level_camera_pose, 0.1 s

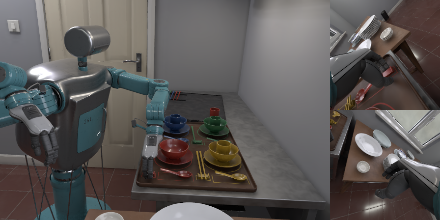R -305 351 597, 0 100 0, 79 0 -61, 48, tips 15 15 124, 21 78 126, 4 78 125. L -42 534 813, 0 100 0, 4 0 100, 30, tips 15 -23 124, 22 -68 125, 5 -68 125. Base. Camera 553, 1 34 94, 100 -3 0
R424588399500600500579500439048t500500500i500500500m500500500 L490633453500600500504500600030t500500500i500500500m500500500 B500500500

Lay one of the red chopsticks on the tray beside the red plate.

L490625454500600500502500600026t500496501i499503500m499502500
